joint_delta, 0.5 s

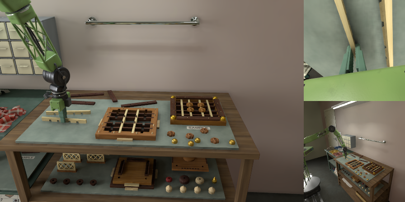R joints -5 63 96 1 21 -118, 899 81 10, 0 1 -100, 85 53 0, 9. Torso joints 816. Base. Camera 352 -942 625, 69 59 -42, 64 -76 -1

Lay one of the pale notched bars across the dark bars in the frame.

R500487503499510500492 B500500500
